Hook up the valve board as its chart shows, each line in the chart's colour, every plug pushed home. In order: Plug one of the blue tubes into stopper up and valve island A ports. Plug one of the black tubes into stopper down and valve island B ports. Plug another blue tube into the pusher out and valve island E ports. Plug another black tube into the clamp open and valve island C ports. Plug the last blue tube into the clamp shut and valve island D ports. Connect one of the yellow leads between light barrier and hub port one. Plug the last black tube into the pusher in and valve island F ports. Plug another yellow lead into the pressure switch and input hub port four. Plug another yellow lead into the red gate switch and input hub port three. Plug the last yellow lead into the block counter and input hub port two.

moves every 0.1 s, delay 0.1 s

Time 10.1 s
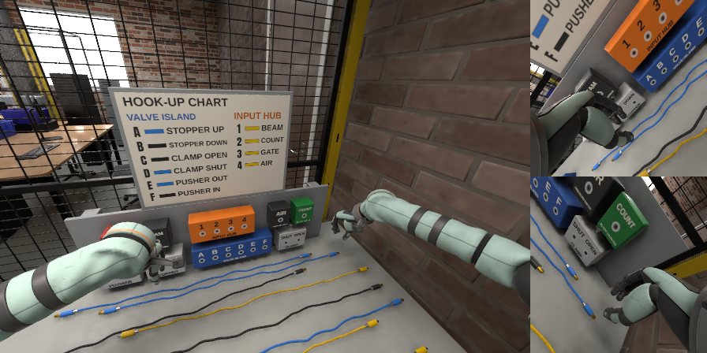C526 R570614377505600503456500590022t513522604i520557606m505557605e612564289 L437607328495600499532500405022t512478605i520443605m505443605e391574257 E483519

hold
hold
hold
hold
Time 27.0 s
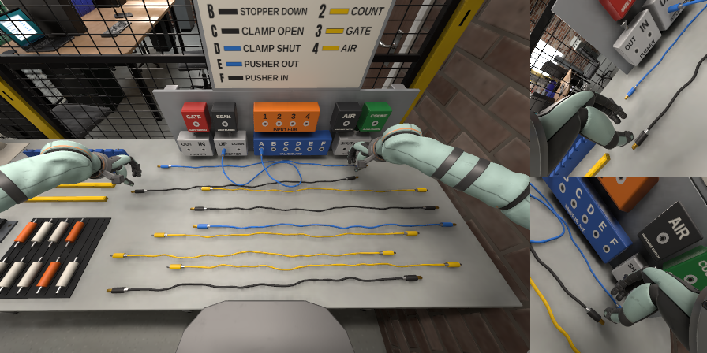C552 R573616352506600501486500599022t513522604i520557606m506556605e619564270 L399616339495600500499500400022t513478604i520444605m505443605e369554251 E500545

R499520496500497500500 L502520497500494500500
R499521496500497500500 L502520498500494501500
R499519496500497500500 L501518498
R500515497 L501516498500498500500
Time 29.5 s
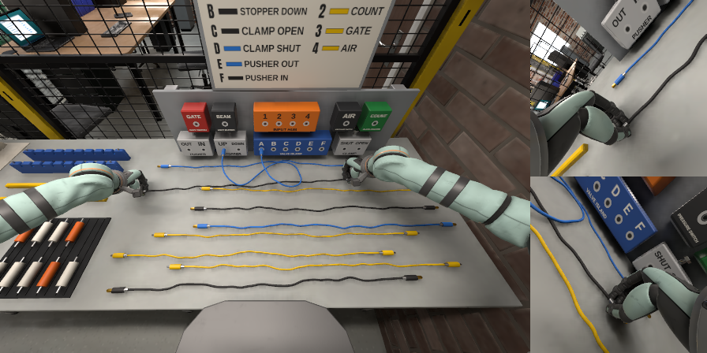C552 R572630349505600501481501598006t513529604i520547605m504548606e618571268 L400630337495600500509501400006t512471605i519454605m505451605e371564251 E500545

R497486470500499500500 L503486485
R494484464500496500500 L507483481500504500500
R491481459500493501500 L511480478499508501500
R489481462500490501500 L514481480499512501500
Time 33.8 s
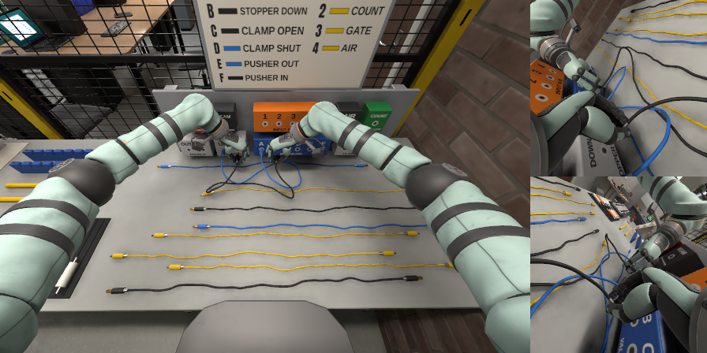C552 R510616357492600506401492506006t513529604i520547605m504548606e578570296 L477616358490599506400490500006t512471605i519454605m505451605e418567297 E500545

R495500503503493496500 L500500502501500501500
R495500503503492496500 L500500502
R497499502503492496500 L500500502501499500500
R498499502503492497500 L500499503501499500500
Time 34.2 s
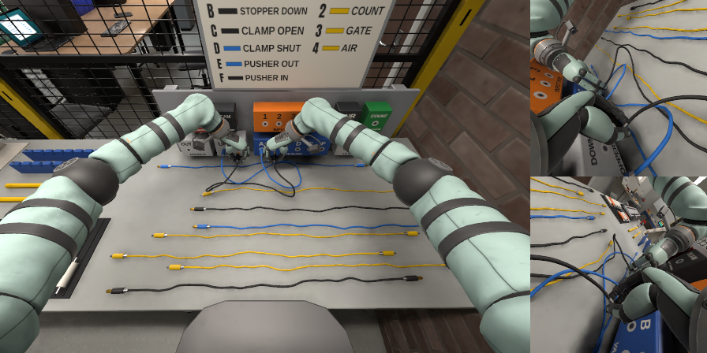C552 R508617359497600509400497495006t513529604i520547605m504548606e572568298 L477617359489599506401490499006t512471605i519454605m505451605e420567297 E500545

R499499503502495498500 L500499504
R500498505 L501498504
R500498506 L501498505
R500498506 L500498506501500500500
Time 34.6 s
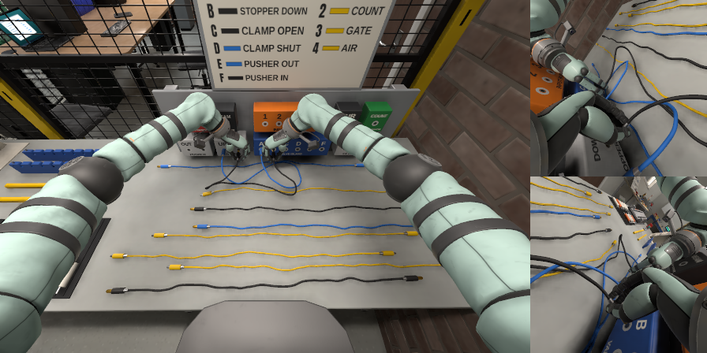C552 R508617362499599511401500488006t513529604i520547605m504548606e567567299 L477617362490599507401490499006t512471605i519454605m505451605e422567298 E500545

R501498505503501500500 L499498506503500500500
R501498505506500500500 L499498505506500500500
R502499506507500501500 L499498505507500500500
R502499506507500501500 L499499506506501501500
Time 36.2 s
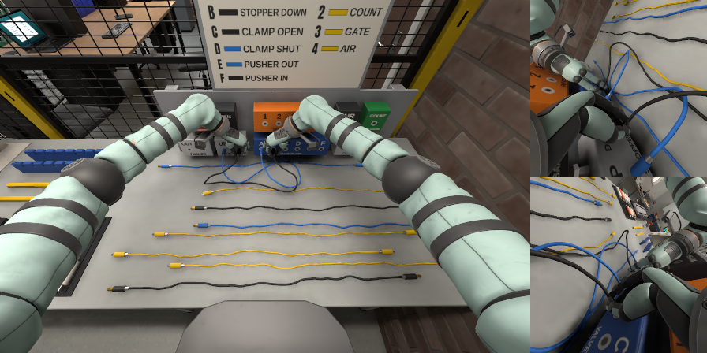C552 R508617368497597525401500489006t515530604i521548606m504548606e567568300 L477617368489597521401489499005t514469604i520452606m506450605e422568299 E500545

R501496497t498492501i500508500m501508500 L498496498500499500500t498508500i500492500m500493500
R501488494t497491501i500508500m501508500 L499488494t498510501i500492500m500494500
R502480489500502501500i499506500m501505500 L499480489500498500500t499507501i500494500
R507478481499507501500t499497500i499502500m500501500e529492496 L494478482500493499500t500503500i500498500m500499500
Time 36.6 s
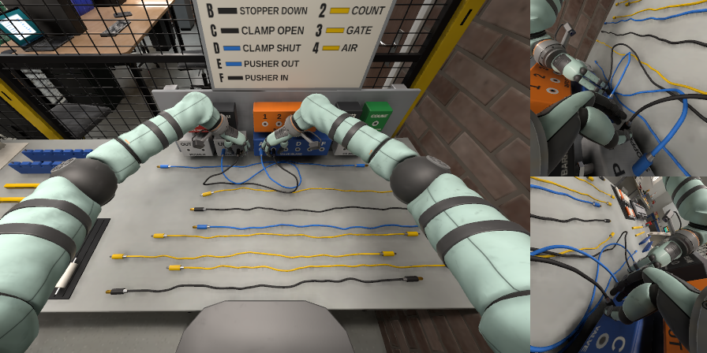C552 R509614365498597525401500490021t513523605i521556606m505557606e571568298 L476614365489597521401489498020t513477604i520444605m506444605e419567296 E500545

R514481475499512501500 L489481476500488498500
R520490476498515502500t500501500 L484490476500485498500i500501500
R525498480497517502500 L480498480499483497500
R528502484497518502500 L476502484498482497500
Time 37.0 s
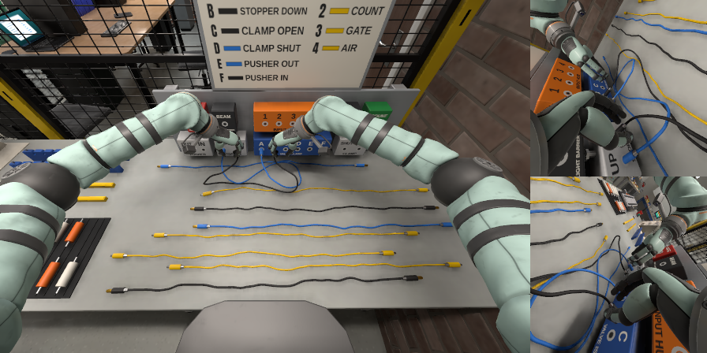C552 R515608357501597524400498509023t512522605i520557606m505557606e587565295 L470608357488597519403492479022t513478604i520443605m506443605e406564292 E500545

R530503488497518502500 L475503487499483497500e475496484
R532503490497517502500 L474503490499483498500
R533502492498517501500 L472502492499483498500
R534502494498518501500 L471502494499483497500
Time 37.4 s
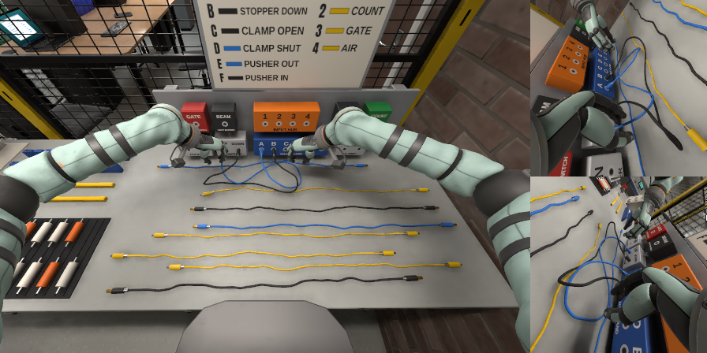C552 R529610351504598520407496536022t512522605i520557606m505557606e601564287 L459610351487598514412495454022t513478604i520443605m506443605e394563284 E500545

R535501496498518502500 L471501496499482497500
R536501498498518502500 L470501498499482498500
R535501499498517501500 L470501499500483498500
R535500500497517501500 L470500500500483498500
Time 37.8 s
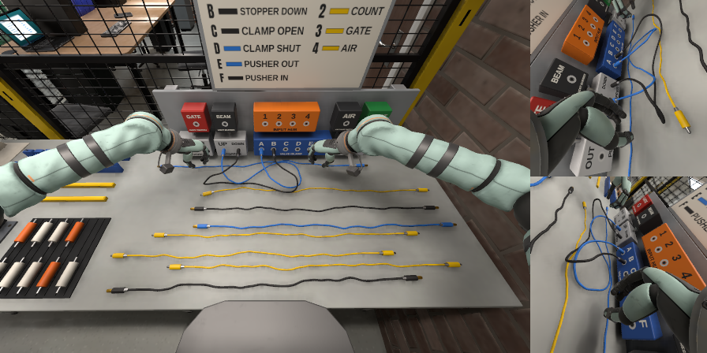C552 R545611350506599516420495560022t512522605i520557606m505557606e611562279 L446611350488599510427498432022t513478604i520443605m506443605e386561277 E500545

R535500501498518501500 L470500501500483498500
R534500501498518501500 L471500501499483498500
R534500501498518502500 L471499502499482498500
R533500502498518502500 L472500504500482498500
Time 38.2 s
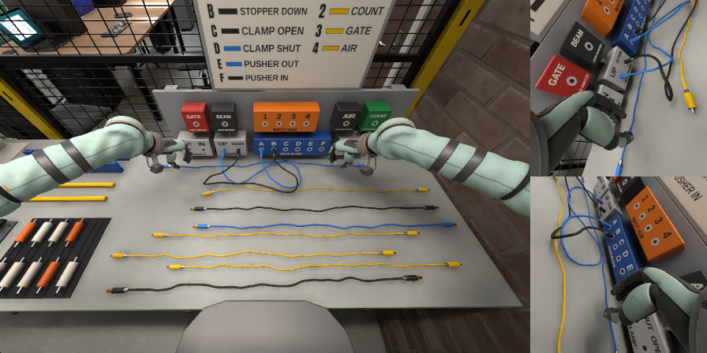C552 R560612351507599510440496580022t512522605i520557606m505557606e618559273 L433612351490599506448499415022t513478604i520443605m506443605e380560271 E500545

R531500502498517501500 L474500505500483498500
R530499503498517501500 L475499505500483498500
R529500504498518501500 L475500506500482498500
R527501504498518501500 L477501507499483498500
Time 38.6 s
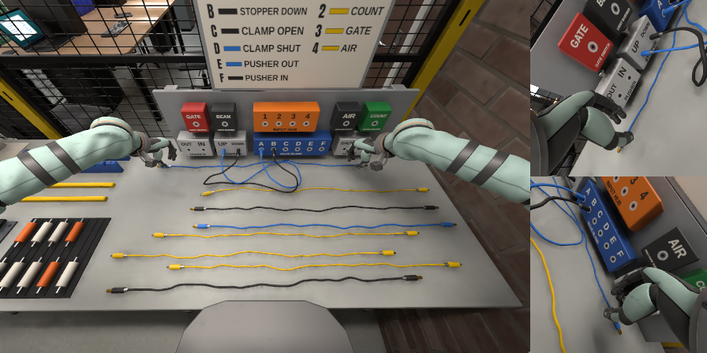C552 R574612352507600505464498593022t512522605i520557606m505557606e621557268 L421612354492600503473500404022t513478604i520443605m506443605e378559268 E500545

R525502504498517501500 L479502508499483498500
R521505503499515501500 L483505508500485499500
R516508502499512501500 L486508506500488499500
R509505501499507500500 L492505502
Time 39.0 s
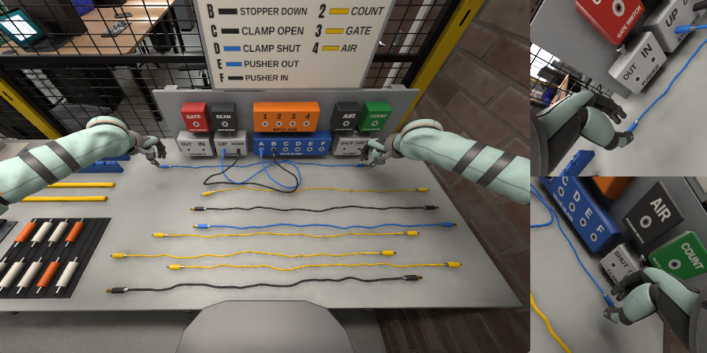C552 R585615354505600501487500599022t512522605i520557606m505557606e622557267 L412615357495600500497500400022t513478604i520443605m506443605e379560269 E500545

L498500500501498500500
hold
hold
Rt501507500i498506500m498506500
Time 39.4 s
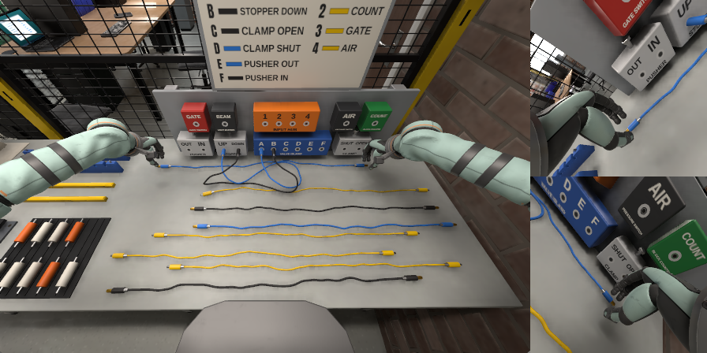C552 R586616354505600500491501600022t512522605i520557606m505557606e622558267 L411616358495600500501500400022t513478604i520443605m506443605e379561269 E500545

Rt502515497i498510501m499507500
Rt503519494i497510501m499510502
Rt503519493i499510501m500510502
Rt503517491i500510500m500510501
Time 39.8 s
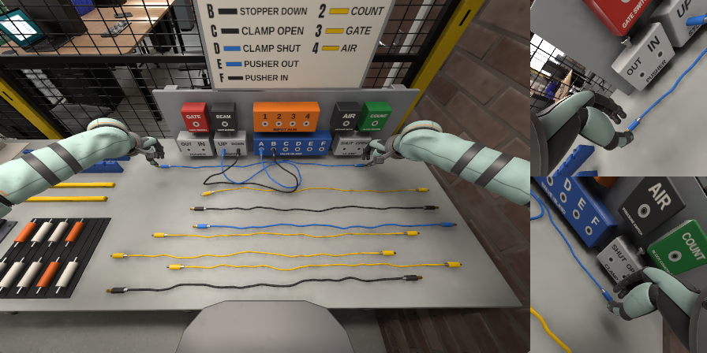C552 R586616354505600500491501600016t515537601i518566606m504565607e622558267 L411616358495600500501500400022t513478604i520443605m506443605e379561269 E500545

Rt503515492i500510500m500510501
Rt503513492i500510499m500510500
Rt502510494i500510499m500510500
Ri501510498m500510500
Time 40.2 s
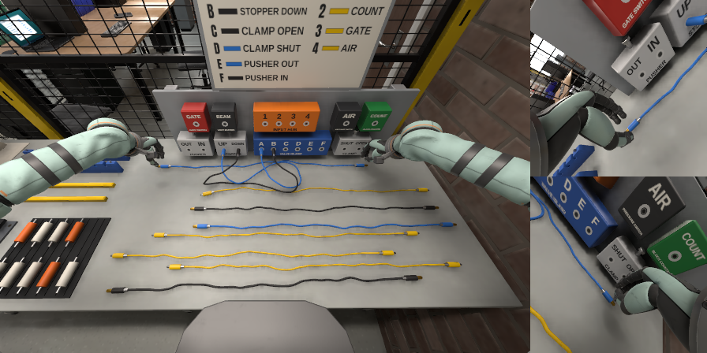C552 R586616354505600500491501600011t518554592i518578606m504577608e622558267 L411616358495600500500500400022t513478604i520443605m506443605e379561269 E500545

Ri501510498m500510499
Ri501510497m500511499
Ri500510496m500511498
R500500499501500500500i500507497m500510497
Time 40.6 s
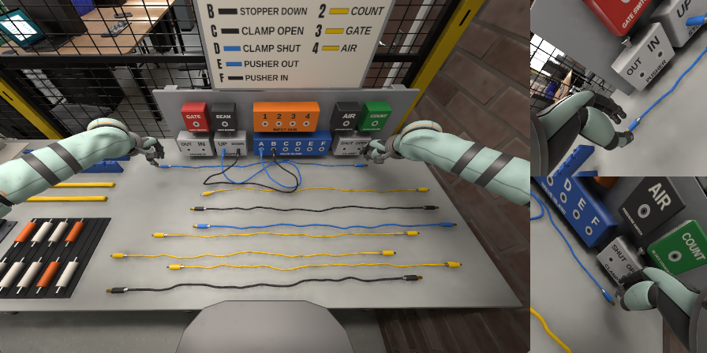C552 R586616354505600500491501600019t519559590i519591604m504590607e622558267 L411616358495600500500500400022t513478604i520443605m506443605e379561269 E500545

R501505499503502501500t497501499i500505498m500508497
R502512499506503502500t494500500i500504498m500507497
R503516498507504503500t494499501i500504498
R503519498507504503500t495498501
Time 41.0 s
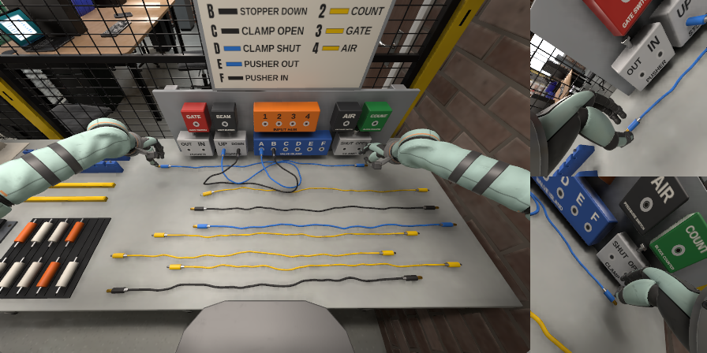C552 R587620354503600506495495600026t515559589i518596601m504600604e622560266 L411616358495600500500500400022t513478604i520443605m506443605e379561269 E500545

R502520499507503502500t497497502
R501519499505503502500t498496502 L500499499
R500516498503502501500t498496503
R500514498t498496503
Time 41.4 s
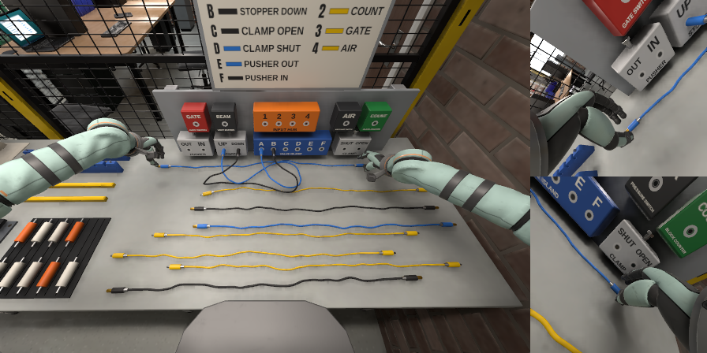C552 R587629355500599514500486599032t511555592i519599600m504601603e622568263 L411616358495600500500500400022t513478604i520443605m506443605e379561269 E500545

R500510499
R500507499t498497502
R500503494t499497502
R500500488e504497495
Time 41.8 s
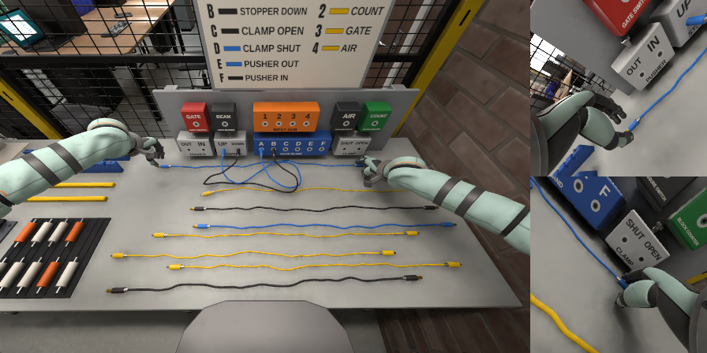C552 R587633354500599514500486599036t509552594i519599600m504601603e621571262 L411616358495600500500500400022t513478604i520443605m506443605e379561269 E500545

R500499486t499495503
R500499485t498495503i501499500
R500499486t499495503i501500500
R500499487t499495503i501499500
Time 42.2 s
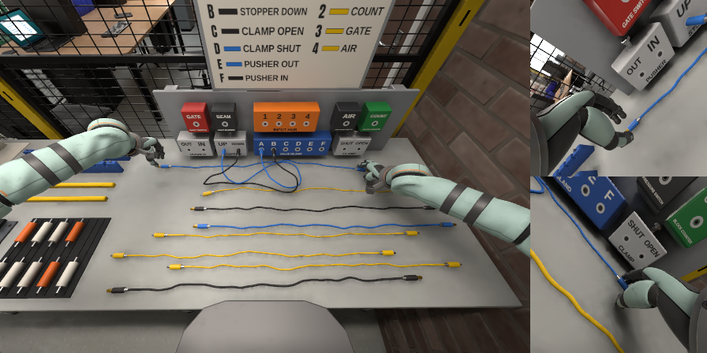C552 R587633349501599515500485599037t508550595i519599600m504601603e623570259 L411616358495600500500500400022t513478604i520443605m506443605e379561269 E500545

R500494494
R501489501t500494503
R500481504t501497502i499499501
R499477505t504505498i499498501
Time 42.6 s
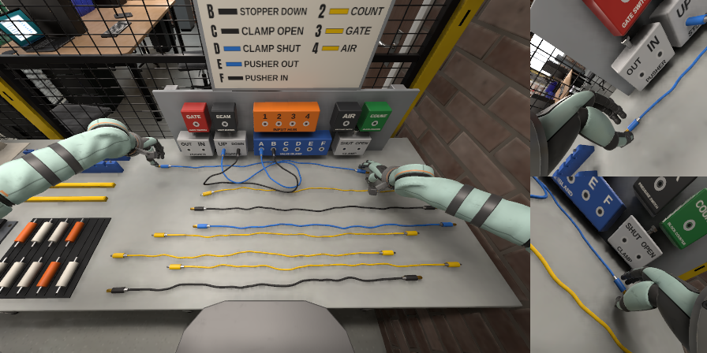C552 R587630347501599514500486599041t507546598i520598600m504601603e625568257 L411616358495600500500500400022t513478604i520443605m506443605e379561269 E500545

R500484503t507509495i499499501
Rt510509494i500501499
Rt508507495i500502499
Rt505506495
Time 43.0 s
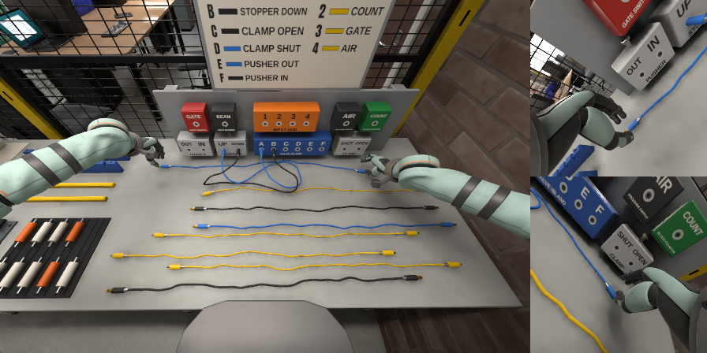C552 R587625348501599514500486599033t515554594i519598600m504601603e625565258 L411616358495600500500500400022t513478604i520443605m506443605e379561269 E500545

Rt502505496
hold
Rt497501499
R499499500t494499500
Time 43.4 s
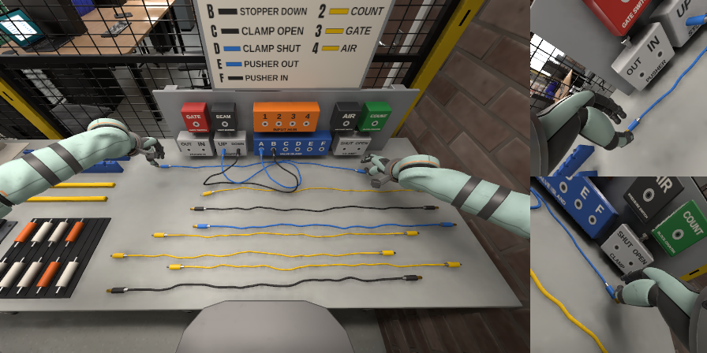C552 R587625348501599514500486599028t519559590i519597601m504601603e625565258 L411616358495600500501500400022t513478604i520443605m506443605e379561269 E500545

Rt494498501
Rt495498501
Rt497498502
Rt497497502
R499495502499500500500t500468513i501487504m502483502
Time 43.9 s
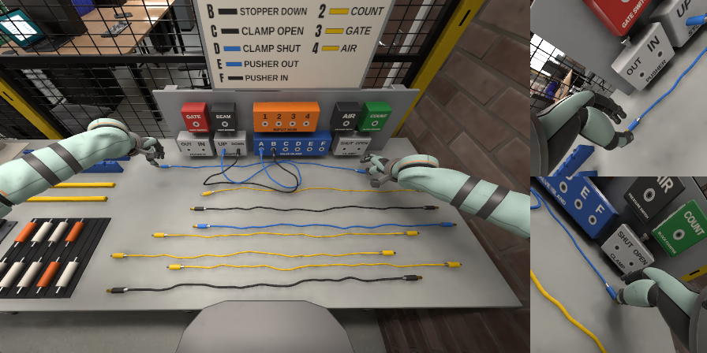C552 R587625349501599514500486599030t512557591i519597601m504601603e625565258 L411616358495600500501500400022t513478604i520443605m506443605e379561269 E500545

R499489509496500499500t501466512i501482504m502477502
R498485514494500498500t502471510i501483504
R497484515494500497500t501482503i501489500m500488500
R497484515495500497500t501483501i501491499m500489500
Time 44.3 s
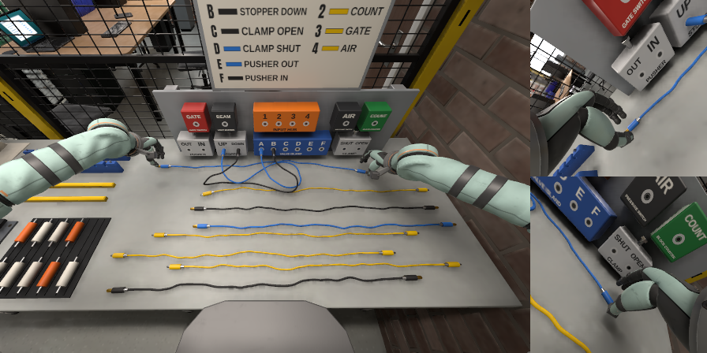C552 R587622352502600509500491600041t512527603i519580606m505581605e623563263 L411616358495600500501500400022t513478604i520443605m506443605e379561269 E500545

R498484514494500498500t500487500i500490499m500488500
R498487510495500498500t500495500i500488500m500488500
R499493504t500506500i500488500m500488500
R500497500t500509500i500488500m500488500
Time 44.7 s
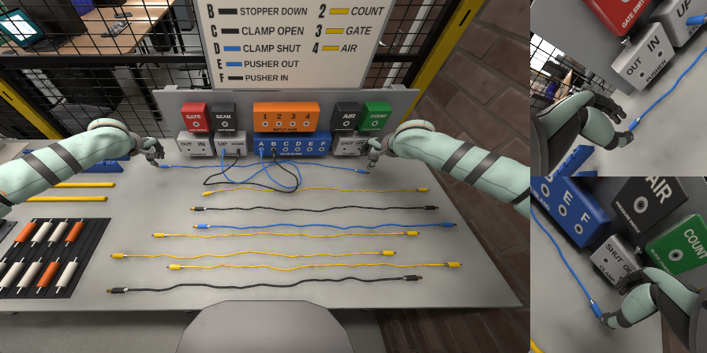C552 R586616358505600500500500600043t513513605i520568605m505568605e619560270 L411616358495600500501500400022t513478604i520443605m506443605e379561269 E500545

Rt500504499i500498500m500498500
R500498499t500500499i500499500m500499500
Rt500500499i500499500m500499500
Rt500507499i500495499m500494499
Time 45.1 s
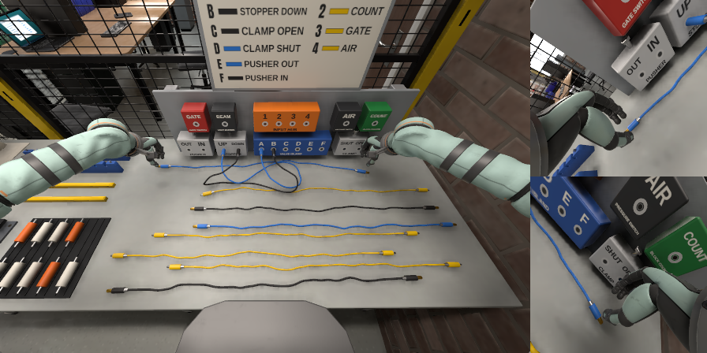C552 R586616359506600500500500600029t513519604i520561605m505561605e619560271 L411616358495600500501500400022t513478604i520443605m506443605e379561269 E500545

Rt500501501i500498500m500498500
Rt500501500i500499500m500499500
Rt500507499i499496500m500496499
Rt500501500i499500500m500499500 Le504513500
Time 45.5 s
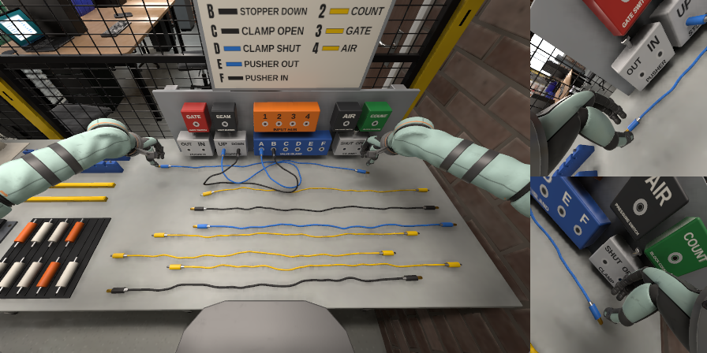C552 R586616359506600500500500600023t513522604i520558605m505557605e619560271 L411616358495600500500500400022t513478604i520443605m506443605e379561269 E500545

Rt500507498i500497499m500497499 Le506526497
Rt500497501i501501500m500502501 L500499499e510533497
L500499499e513536497
Le516536498
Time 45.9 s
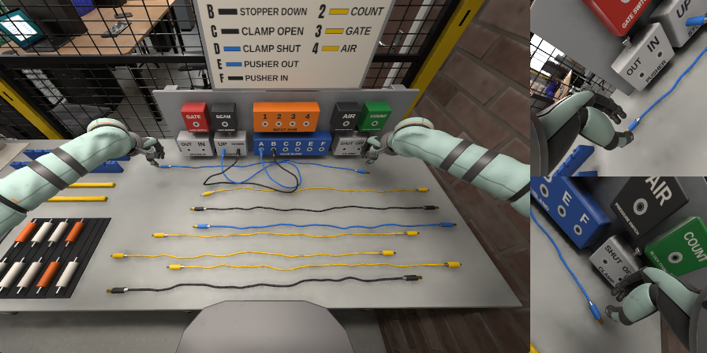C552 R586616359506600500500500600016t513526603i520555604m505555604e619560271 L411616358496600500500500400022t513478604i520443605m506443605e381570268 E500545

L500499499500500501500e520536499
Le524535500
Rt500499500 Le522528501
L500499498
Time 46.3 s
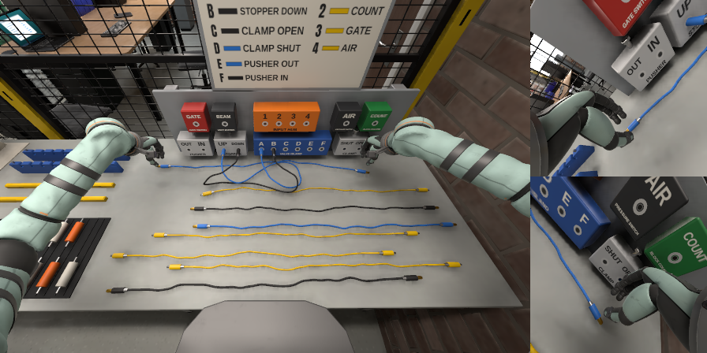C552 R586616359506600500500500600021t513523604i520556605m505557605e619560271 L411616358495600500500500400022t513478604i520443605m506443605e389585266 E500545

hold
hold
hold
hold
Re496517498
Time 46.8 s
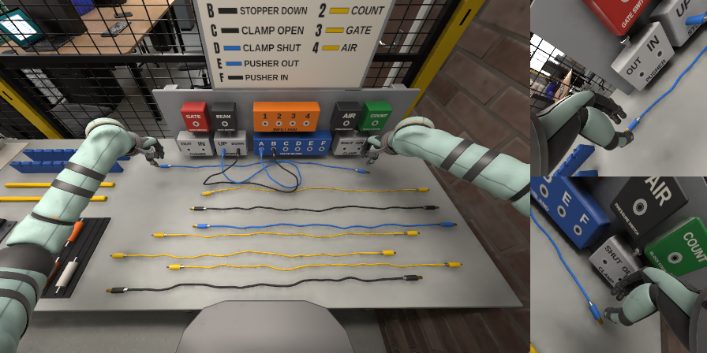C552 R586616359506600500500500600022t513522604i520556605m505557605e619560271 L411616358495600500500500400022t513478604i520443605m506443605e391589266 E500545

Re492534495
R500499499e489539494
Re484541495
Re480541496
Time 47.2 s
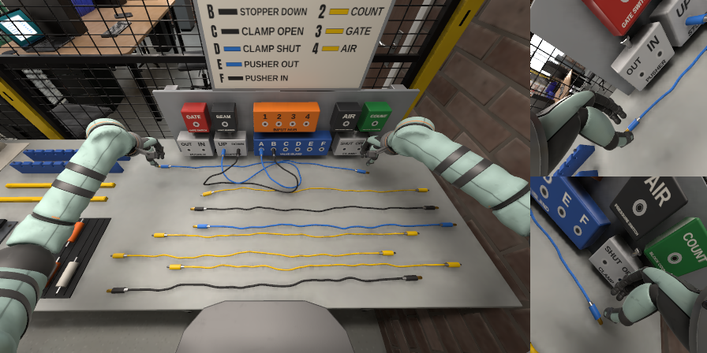C552 R585616359505600500499500600022t513522604i520556605m505557605e617571269 L411616358495600500500500400022t513478604i520443605m506443605e391589266 E500545

Re475540498
Re470539499
R500498499e465536501
Re461532503
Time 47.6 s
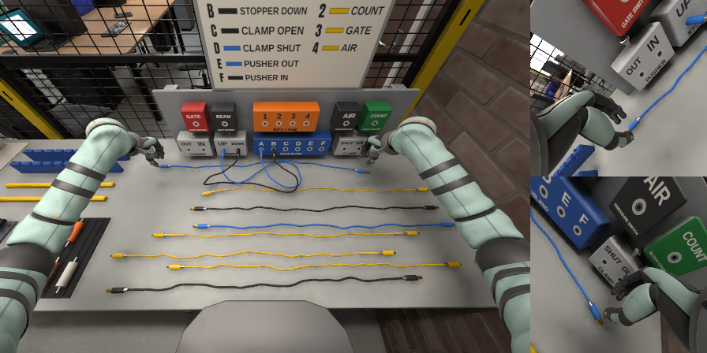C552 R586616359505600500499500600022t513522604i520556605m505557605e606589267 L411616358495600500500500400022t513478604i520443605m506443605e391589266 E500545

Re460526504
R499499499e473515504
hold
hold
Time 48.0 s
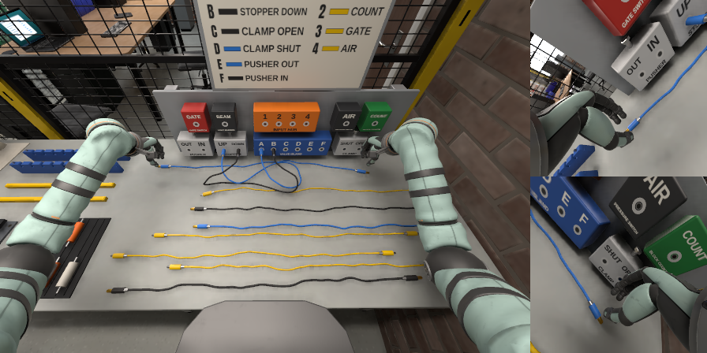C552 R586616358505600500499500600022t513522604i520556605m505557605e592600268 L411616358495600500500500400022t513478604i520443605m506443605e392589266 E500545

hold
hold
R498506500500507500500 L500506505
R497515501500514500500 L501514511
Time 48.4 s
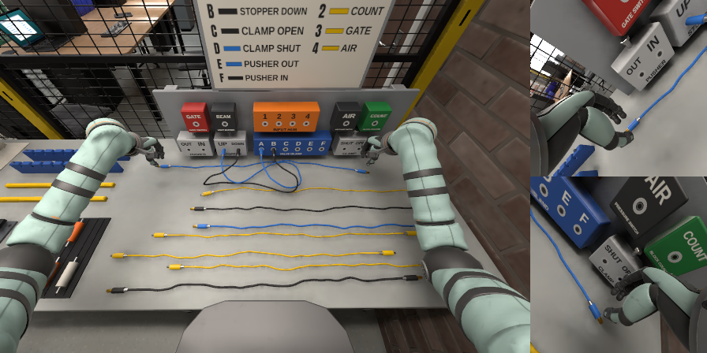C552 R586616359506600500501500600022t513522604i520556605m505557605e592600268 L411616358495600500500500400022t513478604i520443605m506443605e391589266 E500545

R496520501501515500500 L501519513
R497521501501514500500 L501520511
R498518500500510500500 L501518508
R499514499500506500500 L501515505
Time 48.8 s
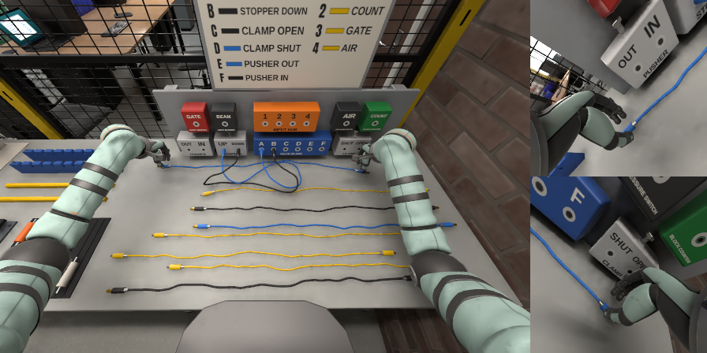C552 R584626359505600499523500597022t513522604i520556605m505557605e587603267 L411625364495600499500499400022t513478604i520443605m506443605e396590269 E500545

R500511499500503500500 L500512502
R500507499 L501509500
R500503499
R500500499 L500500499
